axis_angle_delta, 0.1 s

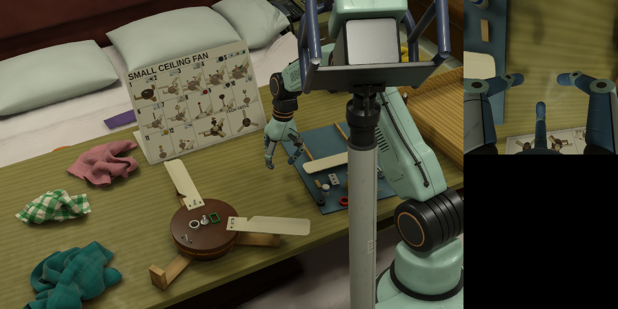R 509 96 80, -8 17 -98, 44 89 11, 60, tips 0 -38 140, 32 19 139, -33 19 140. Base. Camera -707 728 1290, 70 -28 -65, -42 -91 -6

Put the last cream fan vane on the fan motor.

position: -0.8 -5.9 -0.5; rotation: -0.09 0.15 -0.99 10.7; gripper: 6.0; thumb: 0.0 0.0 0.0; index: 0.0 0.0 0.1; middle: 0.0 0.0 0.0
base: 0.0 0.0 0.0
